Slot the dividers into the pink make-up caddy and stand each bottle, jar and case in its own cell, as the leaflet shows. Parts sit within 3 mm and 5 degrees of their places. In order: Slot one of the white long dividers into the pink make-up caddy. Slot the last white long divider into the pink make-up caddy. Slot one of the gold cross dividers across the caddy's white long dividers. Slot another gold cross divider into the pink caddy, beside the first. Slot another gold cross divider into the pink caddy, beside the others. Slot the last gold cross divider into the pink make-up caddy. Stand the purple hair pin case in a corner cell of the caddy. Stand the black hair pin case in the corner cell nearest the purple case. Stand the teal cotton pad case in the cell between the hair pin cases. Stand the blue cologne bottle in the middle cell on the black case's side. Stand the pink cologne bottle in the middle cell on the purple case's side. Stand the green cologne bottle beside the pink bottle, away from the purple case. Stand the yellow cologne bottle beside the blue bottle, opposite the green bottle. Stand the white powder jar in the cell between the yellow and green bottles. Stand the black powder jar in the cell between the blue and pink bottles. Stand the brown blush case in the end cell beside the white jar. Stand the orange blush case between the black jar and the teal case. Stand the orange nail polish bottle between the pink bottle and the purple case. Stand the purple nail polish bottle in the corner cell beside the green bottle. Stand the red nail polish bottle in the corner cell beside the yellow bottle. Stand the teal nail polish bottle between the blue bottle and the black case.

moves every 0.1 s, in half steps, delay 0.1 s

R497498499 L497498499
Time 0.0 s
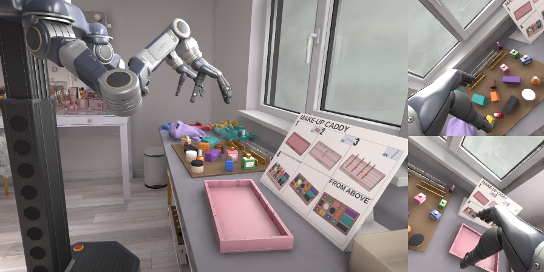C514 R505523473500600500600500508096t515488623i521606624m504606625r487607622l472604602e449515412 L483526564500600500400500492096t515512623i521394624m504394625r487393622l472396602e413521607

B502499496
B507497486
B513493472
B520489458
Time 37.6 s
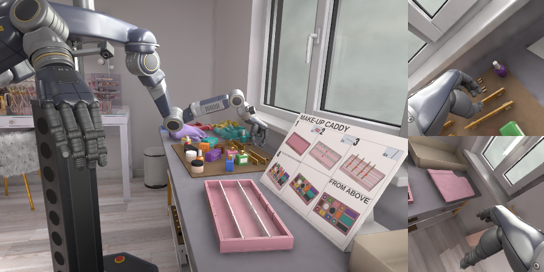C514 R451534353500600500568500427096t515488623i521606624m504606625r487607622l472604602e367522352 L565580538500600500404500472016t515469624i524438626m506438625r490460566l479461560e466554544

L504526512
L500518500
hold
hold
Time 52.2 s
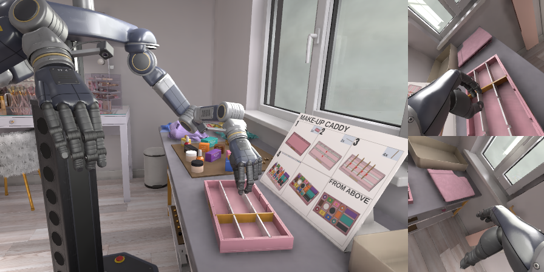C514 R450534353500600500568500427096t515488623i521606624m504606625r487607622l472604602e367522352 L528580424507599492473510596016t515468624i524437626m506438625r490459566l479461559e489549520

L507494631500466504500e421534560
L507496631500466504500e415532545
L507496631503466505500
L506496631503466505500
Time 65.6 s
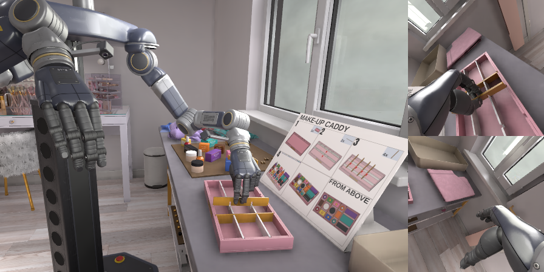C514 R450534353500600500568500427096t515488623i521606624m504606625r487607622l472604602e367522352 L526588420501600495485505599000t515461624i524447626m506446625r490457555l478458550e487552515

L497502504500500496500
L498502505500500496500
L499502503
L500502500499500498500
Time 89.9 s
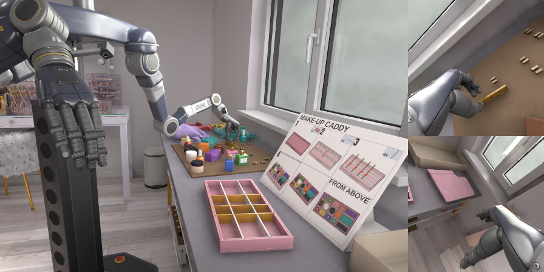C514 R451534353500600500568500427096t515488623i521606624m504606625r487607622l472604602e368522352 L541589590500600500404500472016t515469625i524438625m506438625r490460566l479461560e458560539

L500528500
L499518498
hold
hold
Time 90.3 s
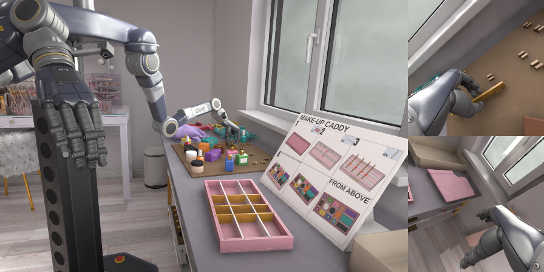C514 R451534353500600500568500427096t515488623i521606624m504606625r487607622l472604602e368522352 L541594590500600500404500472016t515469625i524438625m506438625r490460566l479461560e457561538

hold
L498500501t500493500i500505500m500505500
hold
Lt500493499i500505500m500505500
Lt500494499i500505500m500505500
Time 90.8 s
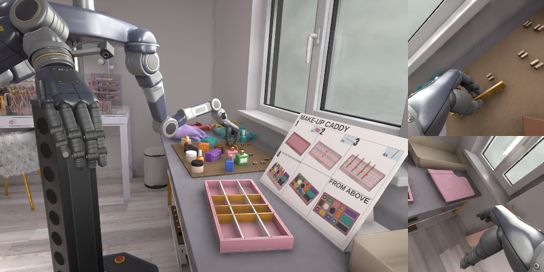C514 R451534353500600500568500427096t515488623i521606624m504606625r487607622l472604602e368522352 L541594590500600500404500472006t515463625i524442625m506442625r490460566l479461560e457561537

Lt500495500i500505500m500505500
Lt500501500i500506500m500501500
Lt501496498i499502499m500502499
Lt501490496i499503498m499503498r500500498l500500498
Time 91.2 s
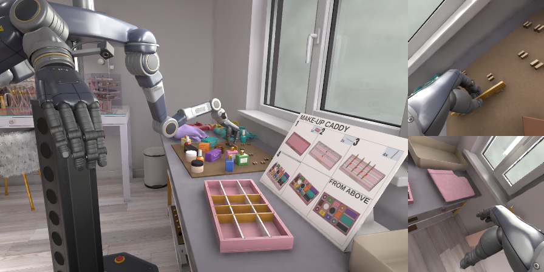C514 R451534353500600500568500427096t515488623i521606624m504606625r487607622l472604602e368522352 L541594590500600500404500472002t515463625i524446626m507445626r490460566l479461560e457561537

Lt502485495i498504497m499506497r500500497l501500497
Lr500500497
L498492501i499506498r500500497l501499497
L498482501t501488496r500500497
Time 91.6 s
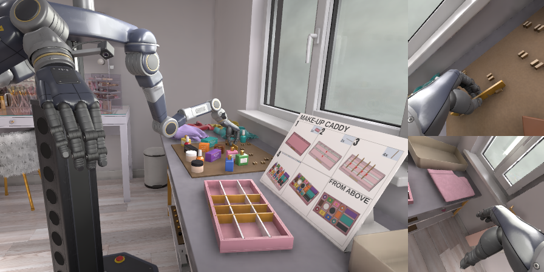C514 R451534353500600500568500427096t515488623i521606624m504606625r487607622l472604602e368522352 L541594590500600500404500472000t515460624i523445625m506445625r490460563l479461557e457561537

L498466501r500500497l500500498
L498448501r500500497l500500498
L498432496
L498422492501502502500r500499498l500499498
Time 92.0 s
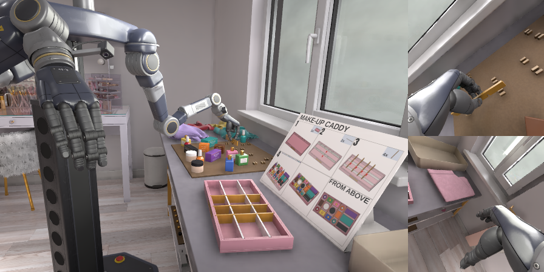C514 R451534353500600500568500427096t515488623i521606624m504606625r487607622l472604602e368522352 L541585590500600500404500472000t515460624i524446625m506445625r490460559l479460554e458560539

L493426477501508502500
L488440454498518501500
L485460429497528499500r499499499l500499498e488506495
L479480405497536499500
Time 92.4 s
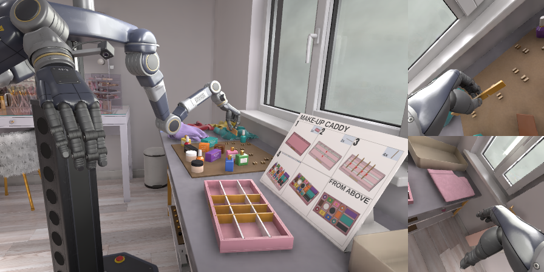C514 R451534353500600500568500427096t515488623i521606624m504606625r487607622l472604602e368522352 L539571582500600500402500481000t515460624i524446625m506445625r490459558l479459552e460558541

L474494390498540501500
L474498381498544501500r500499499
L473500379497544499500
L473500379497544499500
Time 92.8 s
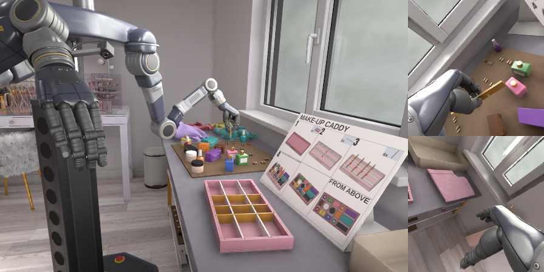C514 R451534353500600500568500427096t515488623i521606624m504606625r487607622l472604602e368522352 L534569558500600500401500512000t515460624i524446625m506445625r490458556l478459551e456562534

L473502379498546501500
L475504378498546501500
L479506378497546499500
L482508379497546499500
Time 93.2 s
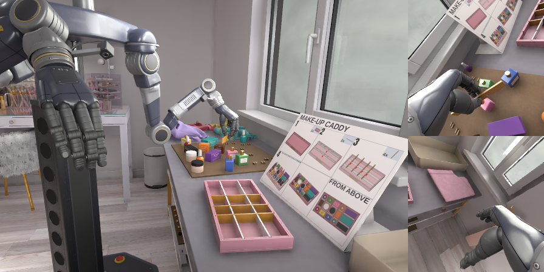C514 R451534353500600500568500427096t515488623i521606624m504606625r487607622l472604602e368522352 L528570527500600499413501550000t515460624i524446625m506445625r490458556l478458551e450566524

L487512381497544499500e487504484
L491516379497544499500e493502490
L492518381497544499500
L492520381497544499500
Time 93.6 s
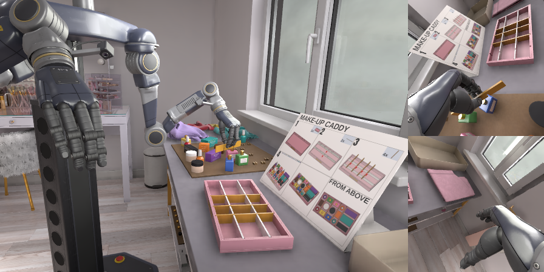C514 R451534353500600500568500427096t515488623i521606624m504606625r487607622l472604602e368522352 L525573503500600498432502573000t515460624i524446625m506445625r490458556l478458551e449567521

L494520382497542499500
L493518380496542497500
L494518382496542497500
L496520386496542497500
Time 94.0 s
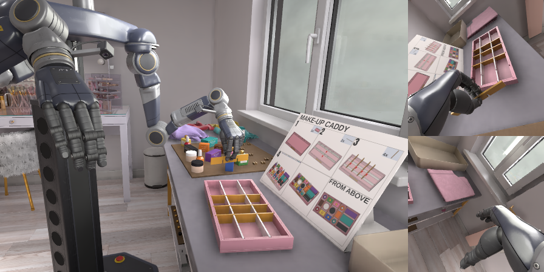C514 R451534353500600500568500427096t515488623i521606624m504606625r487607622l472604602e367522352 L524577476500600497460503592000t515460624i524446625m506445625r490458556l478458551e453566521

L495522397498538496500
L496522417499530498500e545486504
L498520443497520499500
L499516471497512499500
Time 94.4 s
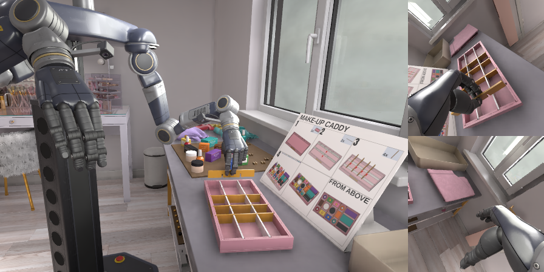C514 R451534353500600500568500427096t515488623i521606624m504606625r487607622l472604602e367522352 L523582455500600497486503599000t515460624i524446625m506445625r490458556l478458551e463563522

L499510489
L501502497i498507497r500499499
L501500502499500498500
hold
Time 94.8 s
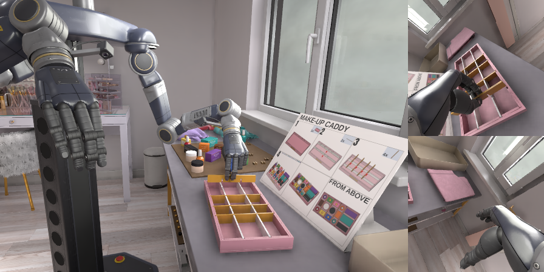C514 R450534353500600500568500427096t515488623i521606624m504606625r487607622l472604602e367522352 L523584452500600496489504599000t515460624i524446625m506445625r490457556l478458551e465563521

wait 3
L499498503
hold
L499498503
hold
hold
L498504501497498495500
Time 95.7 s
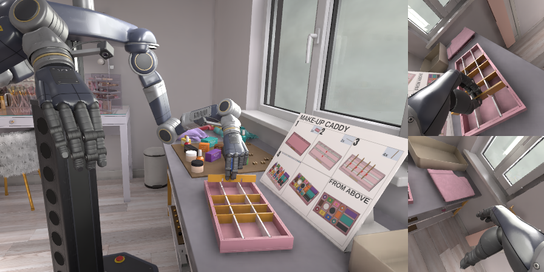C514 R451534353500600500568500427096t515488623i521606624m504606625r487607622l472604602e367522352 L523584452501600496489504599000t515460624i524446625m506445625r490457556l478458551e465563521

L496508502496498491500
L495510503496498491500
L496508502498500492500
L498506501500500496500
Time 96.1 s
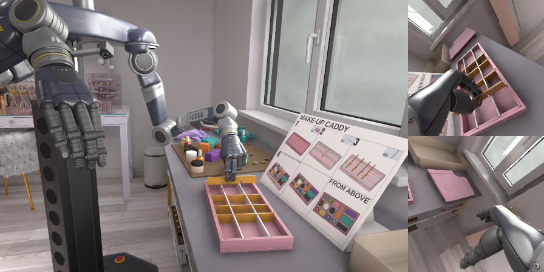C514 R450534353500600500568500427096t515488623i521606624m504606625r487607622l472604602e367522352 L523586452506600493488508599000t515460624i524446625m506445625r490457556l478458551e460564521

L498506501
L499504503
L498502505
L499500503
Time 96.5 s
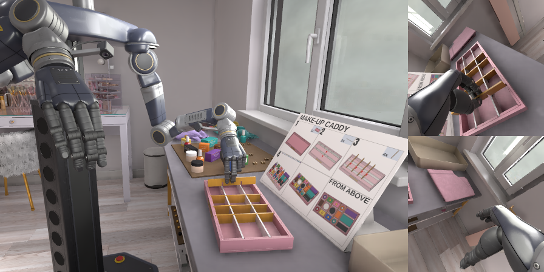C514 R451534353500600500568500427096t515488623i521606624m504606625r487607622l472604602e367522352 L523587452508599493488508599000t515460624i524446625m506445625r490457556l478458551e458565520

L499500498
L498502496
L499502498
L496502502499500503500
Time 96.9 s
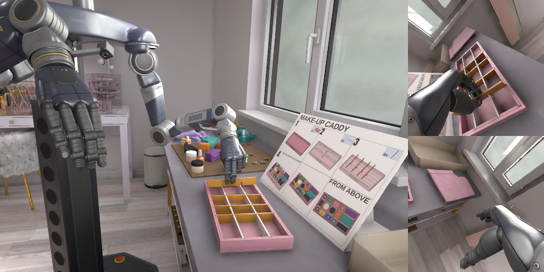C514 R451534353500600500568500427096t515488623i521606624m504606625r487607622l472604602e367522352 L523588451508599493489508599000t515460624i524446625m506445625r490457556l478458551e459565520

L496504504
L496504506499500503500
L498502505500500504500
L499502503
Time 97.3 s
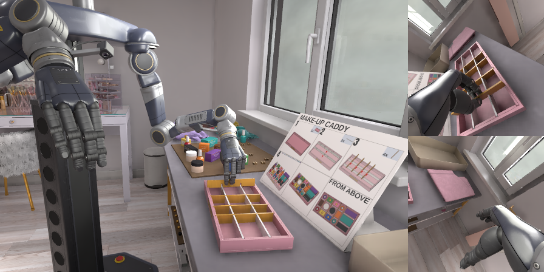C514 R451534353500600500568500427096t515488623i521606624m504606625r487607622l472604602e367522352 L522588452505600493488508599000t514460624i524446625m506445625r490457556l478458551e458565520

L499502498499500503500
L501502497
L501502497499500503500
L501504502
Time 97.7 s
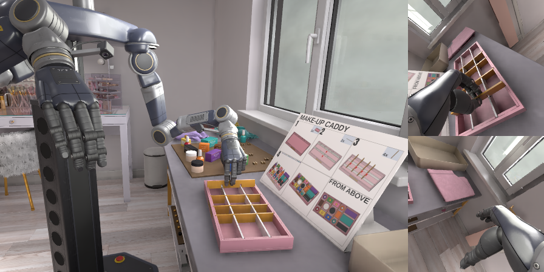C514 R451534353500600500568500427096t515488623i521606624m504606625r487607622l472604602e367522352 L522589452503600493488508599000t514460624i524446625m506446625r490457556l478458551e459565520

L500504504
hold
L499500503
hold
hold
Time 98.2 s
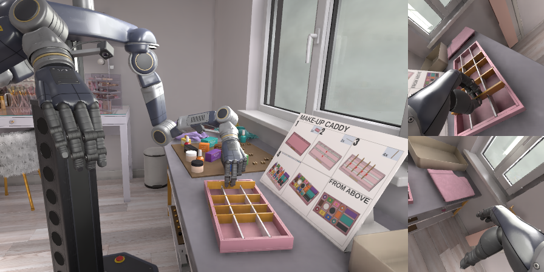C514 R451534353500600500568500427096t515488623i521606624m504606625r487607622l472604602e367522352 L523590452503600493488508599000t514460624i524446625m506445625r490457556l478458551e460565520

L499502503
L499504503
L498508501
L498512501501500497500
L498514501
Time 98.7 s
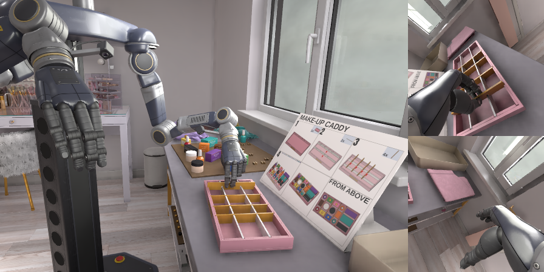C514 R451534353500600500568500427096t515488623i521606624m504606625r487607622l472604602e367522352 L523591452503600493488508599000t514460624i524446625m506445625r490457556l478458551e459565520

L499514503
L501510502
L501506502499500498500
hold
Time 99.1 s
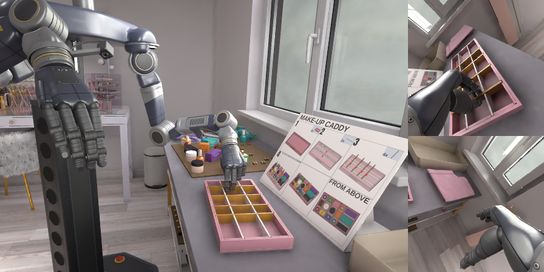C514 R450534353500600500568500427096t515488623i521606624m504606625r487607622l472604602e367522352 L523594452504600493488508599000t514460624i524446625m506445625r490457556l478458551e457565520

hold
hold
Lt500494498i499503499m500503499
Lt500499500i500500501m500501500
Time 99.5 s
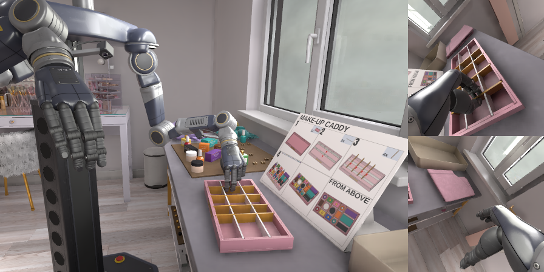C514 R450534353500600500568500427096t515488623i521606624m504606625r487607622l472604602e367522352 L523594452504600493488508599000t514460624i524445625m506445626r490457556l478458551e457565520

Lt500502500i500499500m500498500
Lt500503500i500498500m500497500
Lt500504499i500496499m500496499
Lt500505500i500494500m500495500r500501502l500501501
Lt500505500m500496500r500503503l501502505
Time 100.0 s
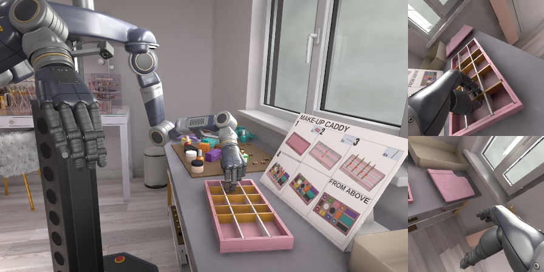C514 R451534353500600500568500427096t515488623i521606624m504606625r487607622l472604602e367522352 L523595452504600493488508599006t514463624i524443625m506442625r490457556l478458551e457565520

Lr500502506l500501504
Lt501502500r500501504l500501503
Ll500501504
L498494501r500500502l501501504
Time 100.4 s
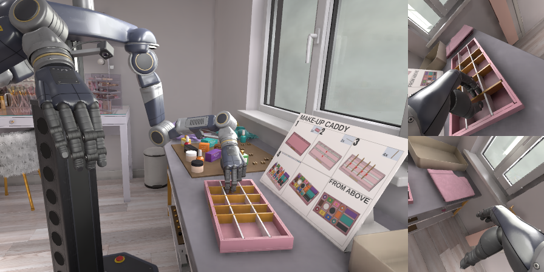C514 R450534353500600500568500427096t515488623i521606624m504606625r487607622l472604602e367522352 L523595452504600493488508599015t514468624i524438626m506438625r490460561l478460555e457565520

L498484501r500500502
L498468505r500500502
L497454513500498500500r500500502l500500501
L496450531501492502500r500500502
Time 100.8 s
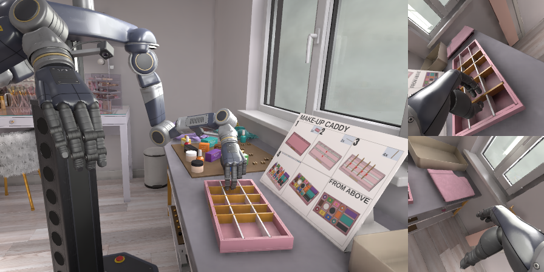C514 R451534353500600500568500427096t515488623i521606624m504606625r487607622l472604602e367522352 L523590452504600493488508599015t515468624i524438626m506438625r490460564l479461559e459565520

L494452555501484502500r500500502
L491464581501478502500
L488482605502472504500
L486492619503468505500
